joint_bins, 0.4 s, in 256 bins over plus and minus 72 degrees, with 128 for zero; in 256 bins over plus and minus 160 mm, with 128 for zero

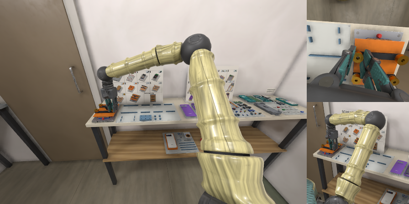R joints 136 30 44 95 -51 -72 87, 772 -162 63, 0 1 -100, 70 72 0, 23. Torso joints 409. Base. Head -35 28. Camera 125 -53 433, 72 -50 -48, -57 -82 0

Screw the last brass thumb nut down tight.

130 126 124 128 131 131 148 27 128 128 128 128 128 128
